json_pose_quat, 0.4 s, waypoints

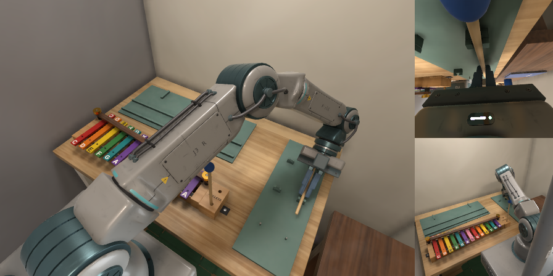R 505 -269 847, -71 0 -70, 0 -100 0, 7. Camera 67 -213 1436, 58 36 -73, 53 -85 1
{"arm": {"position": [0.505, -0.269, 0.847], "rotation": [0.002, -0.922, -0.001, 0.387], "gripper": 0.007}}

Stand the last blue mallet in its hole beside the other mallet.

{"arm": {"position": [0.504, -0.269, 0.858], "rotation": [-0.001, -0.923, 0.005, 0.384], "gripper": 0.000}}
